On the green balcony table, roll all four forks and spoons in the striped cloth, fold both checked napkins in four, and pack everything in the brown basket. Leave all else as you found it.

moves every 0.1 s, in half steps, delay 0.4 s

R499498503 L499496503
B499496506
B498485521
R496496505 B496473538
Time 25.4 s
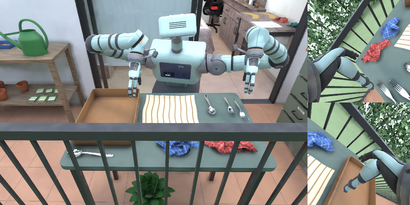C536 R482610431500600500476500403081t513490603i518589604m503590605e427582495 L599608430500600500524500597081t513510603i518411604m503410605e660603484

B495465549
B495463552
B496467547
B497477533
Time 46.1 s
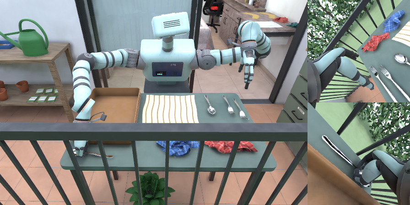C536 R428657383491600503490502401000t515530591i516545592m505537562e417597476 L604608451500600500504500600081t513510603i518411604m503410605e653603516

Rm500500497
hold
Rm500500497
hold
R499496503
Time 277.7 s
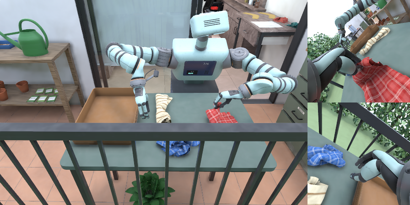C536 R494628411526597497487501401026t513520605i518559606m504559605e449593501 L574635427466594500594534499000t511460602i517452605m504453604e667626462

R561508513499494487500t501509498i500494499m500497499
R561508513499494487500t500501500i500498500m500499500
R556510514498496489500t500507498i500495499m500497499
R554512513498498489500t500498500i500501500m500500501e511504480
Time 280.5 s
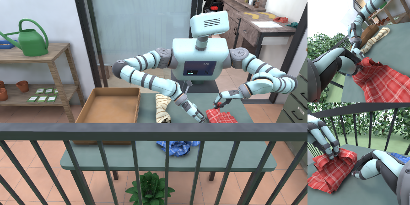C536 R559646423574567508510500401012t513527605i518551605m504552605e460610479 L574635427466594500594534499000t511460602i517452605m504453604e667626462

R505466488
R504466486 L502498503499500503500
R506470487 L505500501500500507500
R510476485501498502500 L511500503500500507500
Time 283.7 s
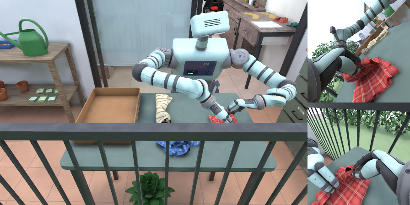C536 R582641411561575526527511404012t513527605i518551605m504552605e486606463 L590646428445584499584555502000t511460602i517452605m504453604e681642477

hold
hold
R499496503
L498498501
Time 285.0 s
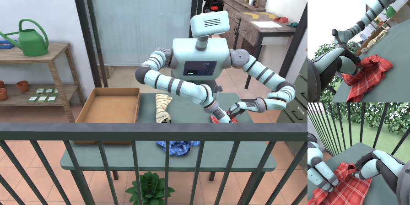C536 R585649412557578528530512405012t513527605i518551605m504552605e489608462 L591649428443582499582557503000t511460602i517452605m504453604e682646479

Lt505479488i499519491m500508496
L499496503499500498500t503490496i500512496m500504498
L499496503498500497500t502505501i500502499m500499500
L498496504498500497500t501511502i499498500m500497500
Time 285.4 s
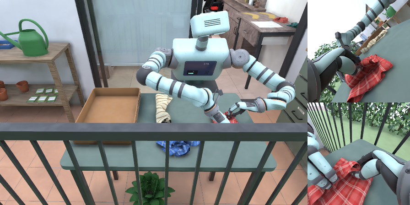C536 R585653412554580527530512405012t513527605i518551605m504552605e490609461 L591649428443582499582557503000t511460602i517452605m504453604e682646479

L497496502500500496500t501514503i499495500m500494501
L498496501t501512502i499494501m500495501
L501498502499500498500i500495501m500495501
L501498502500500496500t500503500i500497500m500497500
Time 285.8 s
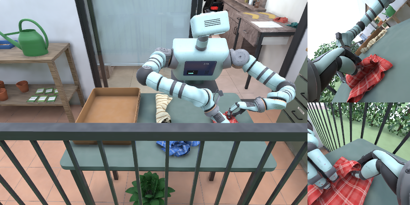C536 R585654412553580527530512405012t513527605i518551605m504552605e491609461 L591649428444583499583556502000t512463602i518452605m504452605e682645479

R499498503 L499496503499500491500
L501496502500500484500
L504496502500500477500
L505496501499500475500
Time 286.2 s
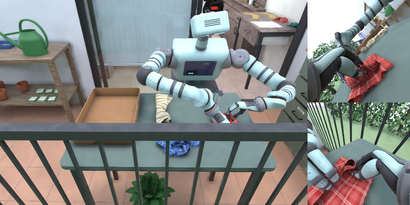C536 R585654412553580527530512405012t513527605i518551605m504552605e491609461 L591650428446584498584554502017t513476605i517446606m503446606e682644478

L508498502500500477500
L510498501500500477500
L510498501500500477500
L511500503501500478500
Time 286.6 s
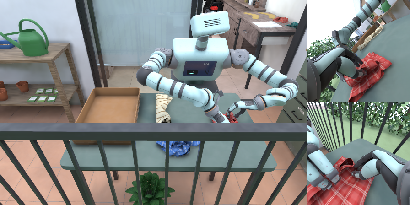C536 R585654412553580527530512405012t513527605i518551605m504552605e491609461 L592650428458591499591542502018t513476605i518445605m503445605e682637476

L514500504501500481500
L516500504499500482500
L518500503501500481500
L518498503501500481500
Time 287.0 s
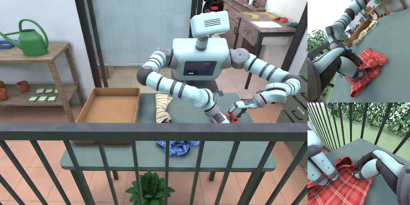C536 R585654412553580527530512405012t513527605i518551605m504552605e491609461 L595650428474597499597526502018t513476605i518445605m503445605e682630474

L520496502501500486500
L520492502
L522488501
L524482502
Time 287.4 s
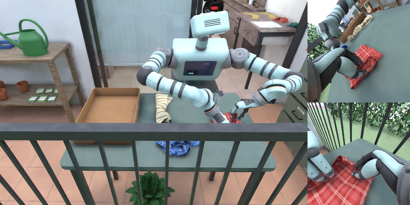C536 R585654412553580527530512405012t513527605i518551605m504552605e491609461 L600651428488599500599512502018t513476605i518445605m503445605e682626473

L524476502
L524470502
L517476502
L505488501
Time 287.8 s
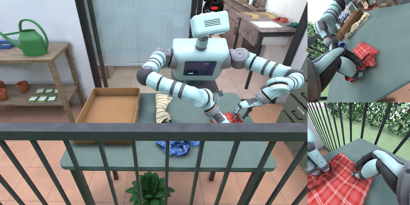C536 R585654412553580527530512405012t513527605i518551605m504552605e491609461 L605650428493600500600507502018t513476605i518445605m503445605e684623475

L499494503
hold
hold
hold
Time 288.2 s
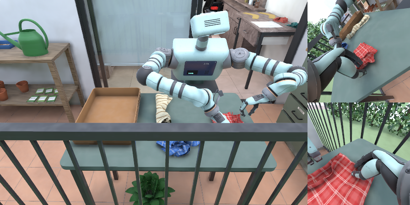C536 R585654412553580527530512405012t513527605i518551605m504552605e491609461 L610645428493600500600507502018t513476605i518445605m503445605e686621477

hold
R498496504
hold
R498496504
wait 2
R499498503 L483488503t500498500i500502500m500502500
R499500503 L468480505499500503500t500493498i500504499m500502499
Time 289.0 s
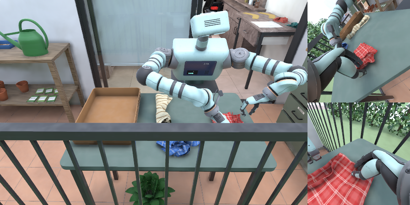C536 R585654412553580527530512405012t513527605i518551605m504552605e490609461 L610645428493600500600507502018t513476605i518445605m503445605e686621477

R497502502 L464482505t500497500i500502500m500502500
R498502504 L465486504499500503500t500496500i500504500m500505500
R499500503 L467490503
L467496503499500503500m500503500
L465504504t501491497i500506498m500502499
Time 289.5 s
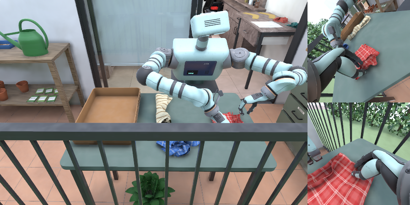C536 R585654412553580527530512405012t513527605i518551605m504552605e490610461 L605643428492600500600508502013t513473604i518448605m503447605e683620474

L464512502t500499500i500502500m500501500
Rm500500501 L467518503t500494498i500504499m500502499
L474522503t501488495i499508497m500505498
L486522504t499502501i500499501m500500501
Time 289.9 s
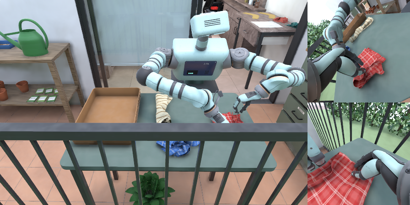C536 R585655412553580527530512405012t513527605i518551605m504551605e491610461 L598642429490600499599510502007t513470604i518451605m503451605e679621470

L493522504t500498500i500502500m500501500
L497522502t500503501i501500500m500499501
Rm499501500 L498520501t500504501i500498500m500499500
L499516503m500499501
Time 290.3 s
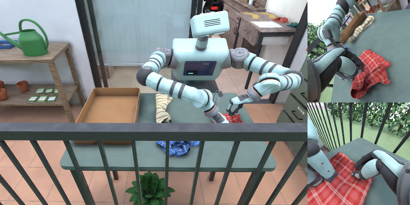C536 R585655412553580527530512405011t513527605i518551605m504551605e491610461 L592647429490600500599510502000t513463602i517455604m503454604e676625468

L499512503t500503501
L504508502
Rm500501501 L508504502
L511500503
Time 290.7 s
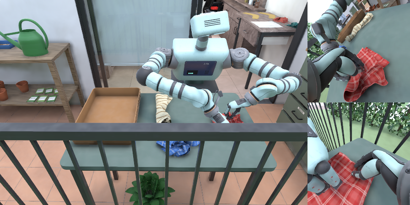C536 R585655412553580527530512405011t513527605i518551605m503551605e491610461 L591652429490599499599510502001t513467604i518454605m503453605e676628469

Rm500502501 L514498501e508496507
L517500502
L517500502
L515500503
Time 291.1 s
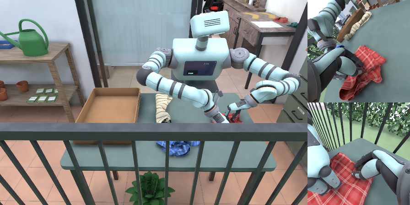C536 R585655412553580527530512405011t513527605i518551605m503551605e491610461 L593655429490599499599510502004t513469604i517452605m503453606e678628470

L513500502
L512498500
Rm500502501 L510498501
L508498502
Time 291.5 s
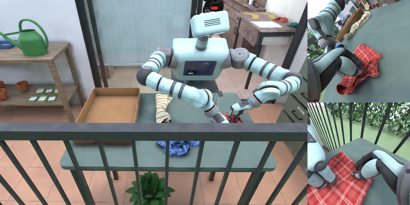C536 R585655412553580527530512405012t513527605i518551605m503552605e491610461 L596655429490599499599510502004t513469604i517452605m503453606e680628472

L506498503
hold
hold
hold
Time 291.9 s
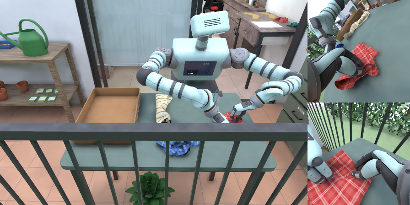C536 R585655412553580527530512405012t513527605i518551605m503551605e491610461 L599656429490599499599510502004t513469604i517452605m503453606e682628473

hold
L501492502
L503486501
L504478502
L505472501t500501500i500499500m500499499
L505470501
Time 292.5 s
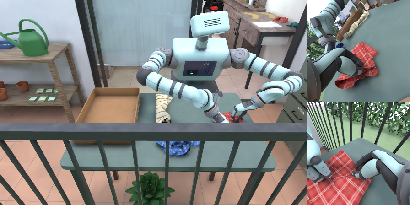C536 R585655412553580527530512405012t513527605i518551605m503551605e491610461 L600656429490599499599510502004t513469604i517452605m503453606e682627474

L505468501t500502500i500498500m500498500
L506464503
L505460501t500502500i500498500m500498500
L505456501m500498500
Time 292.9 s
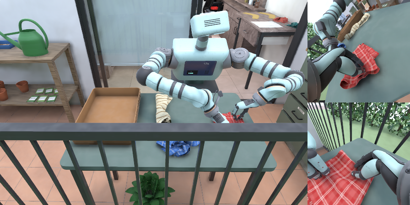C536 R585655412553580527530512405012t513527605i518551605m503552605e491610461 L601651429490599499599510502004t513469604i517452605m503452605e682625474

Rm500502500 L507458500
L505472501
hold
R499498503
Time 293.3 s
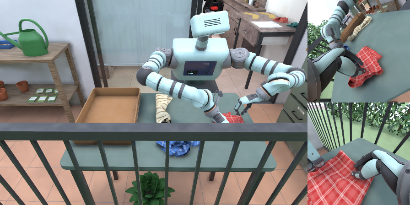C536 R585655412553580527530512405012t513527605i518551605m503552605e491610461 L603643429490599499599510502008t512471604i517450605m503450605e683620474

Rm500502501
R499496503498500501500 L497496502
R498486504 L498492501500496500500
R496474505497502502500m500501501 L499488498501494497500
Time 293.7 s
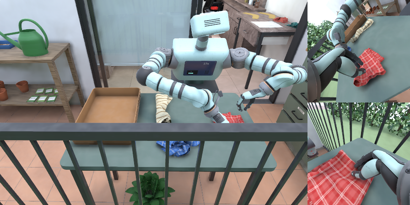C536 R585655412553580527530512405012t513527605i518551605m504552605e491610461 L604639429490599499599510502010t512472604i517449605m503449605e683619474

R496468505497504502500m500499500 L498486497501494497500
R493466504497504502500 L498484497501494497500
R490468503497502502500 L499486494501494497500
R488466503498502504500t500499500i500501500 L497488490501492497500t500502500i500499500m500499500
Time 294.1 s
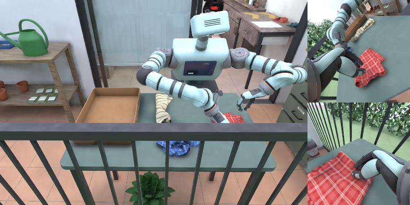C536 R584652412553581525529511405013t513527605i518551605m504554606e490608462 L604638428491600500599509505010t512472604i517449605m503449605e683618474

R476464502495508507500 L492486486501488497500
R463462503493512511500t500498500i500502500m500501500 L485486481502484496500t500502500i500498500m500498500
R443460501493514511500e474458522 L474486476504482495500
R425458497493514511500t500498500i500502500m500502500 L467486471504480495500t500502500i500497500m500497500
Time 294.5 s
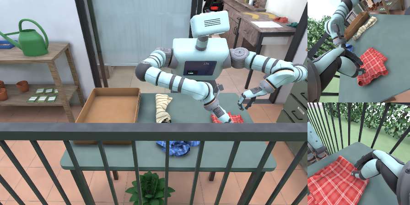C536 R583646412551583522527509404012t513527605i518552605m504552606e489603463 L603635426493600500599507510010t512472604i517449605m503449605e681616472

R414460494492514514500t500498500 L462486466502480496500m500498500
R408464493492514514500t500498500i500502500m500502500 L458488464502480496500t501503500i500497500m500498500
R408470493494514513500t500498500 L458492464503480498500
R413478493494512513500t500498500i500502500m500502500 L458494467503482498500m500498500
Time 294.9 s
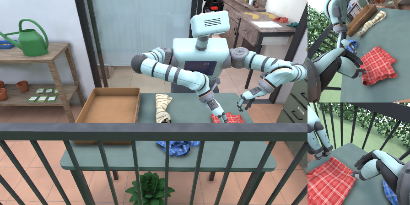C536 R571637411546588512516505401016t513525605i518554605m504553606e482593468 L599633421496600502597504523015t512474604i517447605m503447605e676613468

R420486489494514510500 L460494470502482499500t500501500
R426492487495514507500 L461496472501482502500t500501500i500499500
R428492484496514509500 L460500475502482503500m500499500
R429492481496514509500t500499500i500501500m500501500 L458502476504482502500t500502500i500499500m500499500
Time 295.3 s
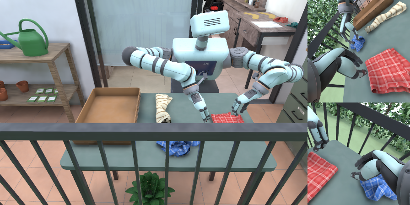C536 R550632409538592503505501400020t512523605i518556605m504555606e472589477 L590632412498600505593500537020t513477604i517444605m503445605e666611462

R430494478495514507500 L457502474504482502500
R429496476497514506500t500498500i500501500m500502500 L456502475502482503500i500499500m500499500
R429496476497514506500i500501500m500501500 L454504476502482503500
R429494474495514507500i500501500m500501500 L454506476502482503500t500501500i500498500m500499500
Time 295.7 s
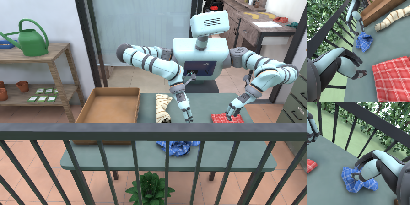C536 R533631405532595496494497400022t512522605i518557605m503557606e466588482 L580632406495600508587500550022t513478604i517443605m503443605e657610458

R430494471495514507500i500501500 L452508477501482502500m500499500
R437496471495512507500 L454508480501482502500
R463498484 L472504488501488502500
R489498497499504503500 L492500498
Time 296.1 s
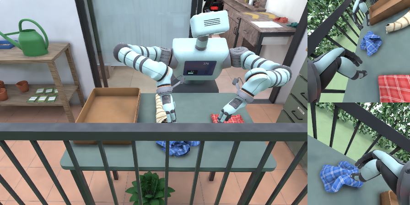C536 R517630399527596490484494401025t512521605i518558605m503558606e462589485 L570634400492599510579500561024t513479604i518442605m503442605e647609454

hold
hold
hold
hold
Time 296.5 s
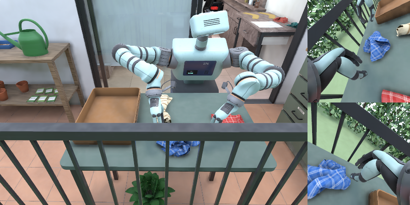C536 R507630394523596487478492403025t512521605i518558605m503558606e461590486 L563635396491599510573500568025t513479604i518441605m503442605e640609453

R504496502 L504496502
R505496501
hold
hold
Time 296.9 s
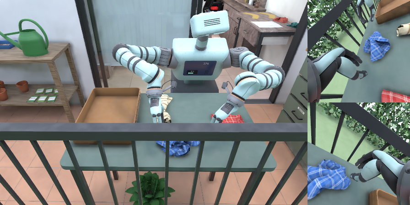C536 R508630394523596486478491403025t512521605i518558605m503558606e461590486 L563635397491599510573500568025t513479604i518441605m503442605e640609453

L502498503
hold
R507502496503496501500 L494502501497506499500t500501500m500499500
R514508488509492504500 L478512501496514498500
R518514483513488506500t500499500i500501500m500501500 L467520503495520499500t500502500i500499500m500499500
R520516482513488506500 L464520502495522499500m500499500
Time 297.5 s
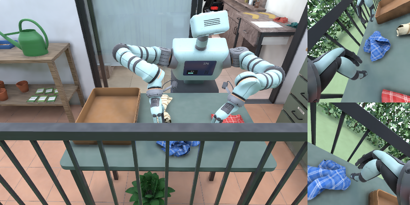C536 R508630394523596486478491403025t512520605i518558605m503558606e461590486 L563635397491599510573500568025t513479604i518441605m503442605e640609453

R521514484513488506500 L469520502494524497500t500502500i500498500m500499500
R518514487513488506500 L471518503492524498500m500499500
R516514488513488506500 L474518503492522498500t500502500m500498500
R515516489513488506500 L479518503492522498500m500499500
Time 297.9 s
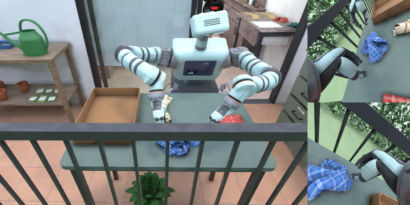C536 R511633391520598495485498401026t512520605i518559605m503559606e467590480 L558639396493599508581501559027t513481604i518441605m503441605e634612452

R511516491513488506500 L484518505492522498500i500499500m500498500
R507516496513488506500 L489518504494522497500m500499500
R504514500510490506500 L493518504495516499500
R503514501 L496518505497508499500
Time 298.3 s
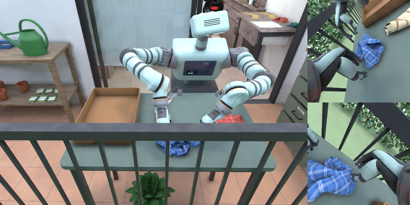C536 R514637388515599507494508401027t512520605i518559605m503559606e474592474 L551644396496600504590502543031t512482604i518439605m503439605e626615452

R502516503 L498516504
R502516503500500500500 L498514504
R501516502 L499516503
R501516502 L502518503
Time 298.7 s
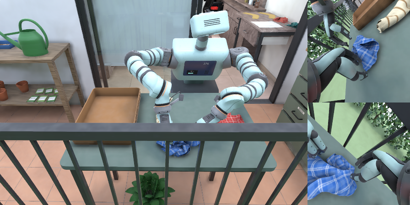C536 R515642387511598517501517401027t512520605i518559605m503559606e478594470 L549649396498600500595502530032t512483604i518438605m503438605e623618452

R502516503 L500516504
R502516503 L500514504
R500512504 L502510503
hold
